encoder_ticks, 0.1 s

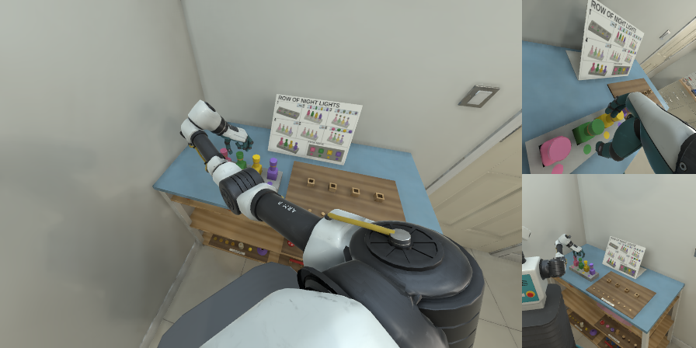R joints 57 -8 42 -41 -107 98, 600 -262 177, 0 0 -100, -19 -98 0, 55, tips 15 12 124, 23 81 125, 6 82 125, -10 40 66, -21 39 59. Torso joints 440. Base. Head -32 49. Camera 61 -44 680, 56 -34 -76, -52 -85 0
2697,1961,2527,1578,826,3164,55,15,12,124,23,81,125,6,82,125,-10,40,66,-21,39,59,440,0,0,2048,1689,2605

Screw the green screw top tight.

2635,1927,2692,1523,789,3031,55,15,11,124,23,82,125,6,82,125,-10,40,66,-21,39,59,440,0,0,2048,1689,2605
